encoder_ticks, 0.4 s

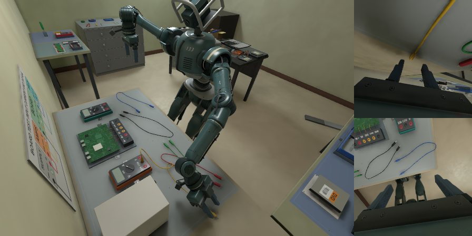R joints 124 36 -96 104 -60 97 -112, 396 -129 325, 0 0 -100, 0 -100 0, 110. L joints 83 53 -119 41 -112 75 112, 455 696 36, -25 66 -71, -93 -37 -1, 46. Torso joints 366. Base. Camera 745 795 709, -46 -59 -66, -82 57 6
3456,2463,957,3228,1363,3156,773,110,2991,2650,693,2518,779,2903,3327,46,366,0,0,2048

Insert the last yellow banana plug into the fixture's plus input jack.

3456,2463,956,3228,1363,3156,773,110,2986,2675,681,2573,740,2845,3318,21,366,0,0,2048
